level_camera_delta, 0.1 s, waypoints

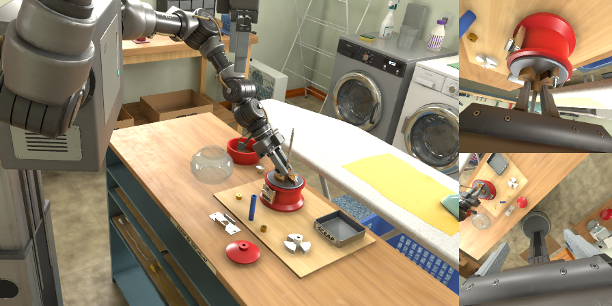R 35 248 824, 0 100 0, 7 0 -100, 110. L 234 705 1188, 61 71 -36, 51 0 86, 20. Base. Camera 828, 4 49 87, 100 -8 0

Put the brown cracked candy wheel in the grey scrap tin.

R500500499 L500498500500501500496 B501500500
